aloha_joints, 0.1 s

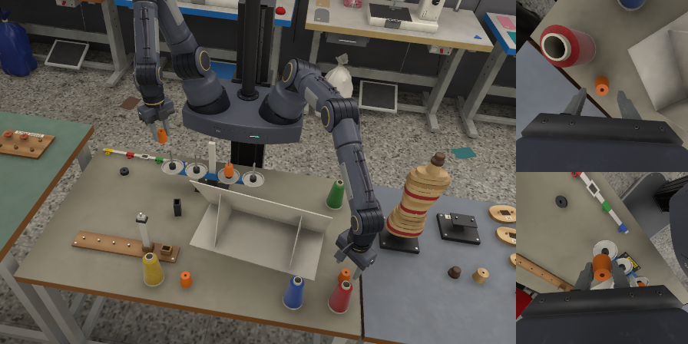R joints 10 6 -1 136 -24 32 -43, 305 -251 209, 9 10 -99, -77 64 0, 34. L joints 16 71 -20 39 0 63 -66, 630 420 69, 0 0 -100, -71 -71 0, 58. Torso joints 570. Base. Camera 1326 177 1099, -71 -6 -70, -14 99 6
[0.276, 1.240, -0.342, 0.685, 0.001, 1.105, -1.158, 0.53, 0.177, 0.103, -0.023, 2.377, -0.419, 0.558, -0.745, 0.31, 0.570, 0.000, 0.000, 0.000]

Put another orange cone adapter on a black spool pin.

[0.276, 1.240, -0.342, 0.685, 0.001, 1.105, -1.158, 0.53, 0.111, 0.147, 0.036, 2.370, -0.434, 0.575, -0.761, 0.21, 0.570, 0.000, 0.000, 0.000]
